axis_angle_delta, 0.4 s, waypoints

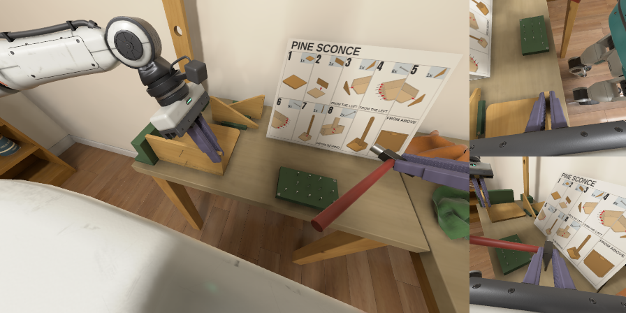R 453 -252 139, 51 70 -50, 81 -59 0, 21. L 363 156 98, 2 -42 -91, -100 -5 0, 10. Base. Head 20 52. Camera 141 26 416, 58 21 -79, 34 -94 0

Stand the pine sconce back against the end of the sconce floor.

right position: 0.0 0.0 0.1; rotation: 0.37 0.32 0.87 0.6; gripper: 0.0
left position: -0.1 0.7 -0.8; rotation: 0.35 -0.19 0.92 0.7; gripper: 0.0
base: 0.0 0.0 0.0
head: -0.1 0.0
